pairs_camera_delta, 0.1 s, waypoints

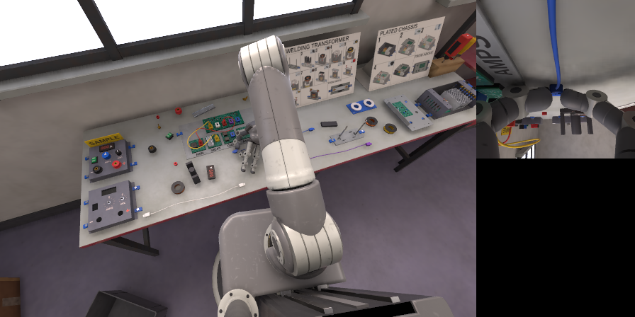R -3 -39 991, -64 59 49, 32 79 -53, 8, tips 0 -16 158, 30 126 156, 0 15 161, -30 125 157. Base. Camera 853, 0 -50 -87

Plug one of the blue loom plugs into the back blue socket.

position x=+0 y=+2 z=+2 rotation rx=+2.0 ry=-1.2 rz=+0.6 grip=-8 thumb thumb_x=+0 thumb_y=+11 thumb_z=-8 index index_x=+0 index_y=-7 index_z=+6 middle middle_x=+0 middle_y=-21 middle_z=-14 ring ring_x=+0 ring_y=-6 ring_z=+5 | base forward=+0 left=+0 turn_left=+0.0
